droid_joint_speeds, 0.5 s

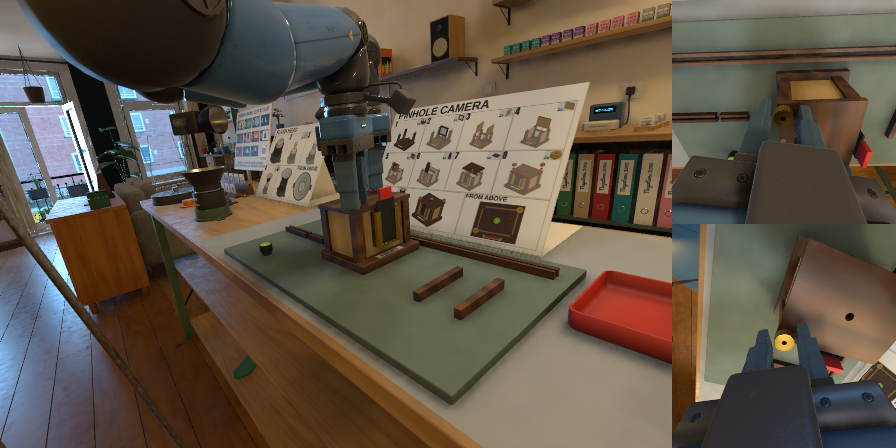R joints -31 14 88 0 -103 -89, 459 12 132, -1 0 -100, 87 50 -1, 29. L joints -14 25 72 0 -98 1, 572 97 132, -1 0 -100, -21 -98 0, 29. Torso joints 821. Base. Camera 147 -376 240, 55 78 -28, 79 -60 -11

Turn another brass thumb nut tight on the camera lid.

[0.00, 0.00, 0.00, 0.00, 0.00, 0.00, 1.00, 0.00, 0.00, -0.01, 0.00, 0.00, 0.00, 1.00, 0.000, 0.000, 0.000, 0.000]
